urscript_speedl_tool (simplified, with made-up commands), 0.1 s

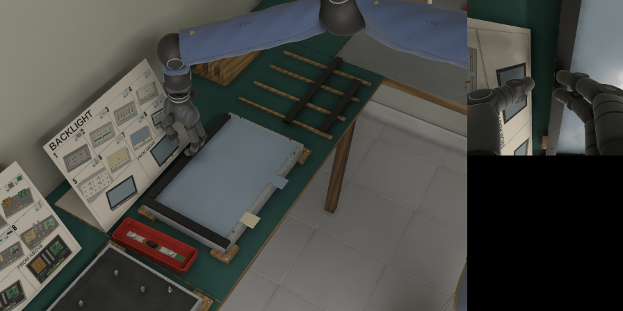R -145 1230 1181, 1 100 0, 84 -1 -54, 32, tips 0 -29 176, 15 26 177, -15 25 177. Base. Camera 1304, 0 74 68, 100 0 0

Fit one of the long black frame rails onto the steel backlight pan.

speedl(in_tool([0.001, -0.005, -0.040, 0.00, 0.00, 0.00]), a=5)
rq_move(199)
set_thumb([0.000, 0.000, 0.000])
set_index([0.000, 0.000, 0.000])
set_middle([0.000, 0.000, 0.000])
set_base([0.000, 0.000, 0.00])
